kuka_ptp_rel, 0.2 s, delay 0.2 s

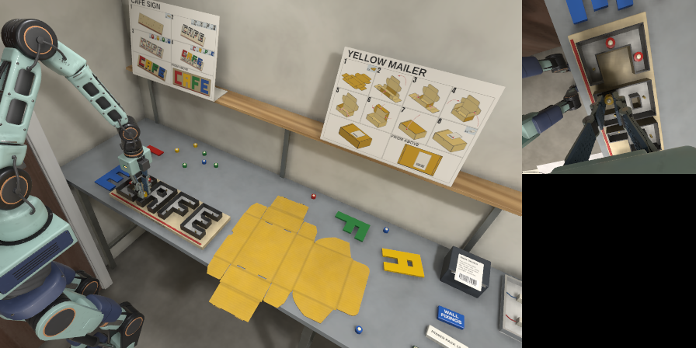R joints -15 35 -20 126 29 24 60, 408 -22 856, -1 0 -100, 100 1 -1, 19. Torso joints 394. Base. Camera -151 -836 1760, 66 36 -66, 52 -85 5

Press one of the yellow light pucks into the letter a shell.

PTP_REL {A1 0.71, A2 0.87, A3 0.74, A4 -0.22, A5 0.51, A6 -0.74, A7 -0.53}
GRIP(9.0)
